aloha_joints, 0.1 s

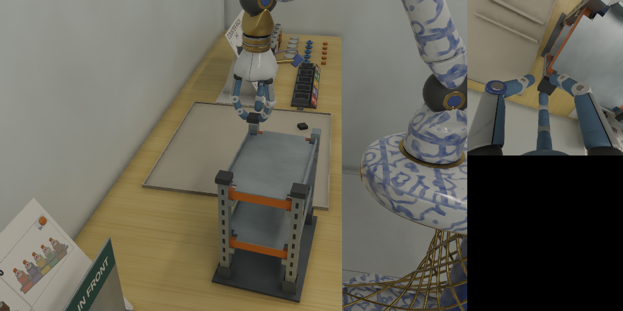R joints -4 22 26 86 -12 74 -51, 497 180 292, 1 -2 -100, 12 99 -2, 29, tips 0 -28 146, 19 6 149, -19 7 150. Torso joints 588. Base. Camera 366 1041 749, 17 -82 -55, -98 -20 0
[-0.063, 0.388, 0.459, 1.502, -0.201, 1.296, -0.898, 0.21, 0.000, -0.028, 0.146, 0.019, 0.006, 0.149, -0.019, 0.007, 0.150, 0.588, 0.000, 0.000, 0.000]

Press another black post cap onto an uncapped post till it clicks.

[-0.069, 0.391, 0.456, 1.513, -0.209, 1.281, -0.885, 0.10, 0.000, -0.028, 0.146, 0.004, 0.005, 0.144, -0.005, 0.005, 0.145, 0.588, 0.000, 0.000, 0.000]
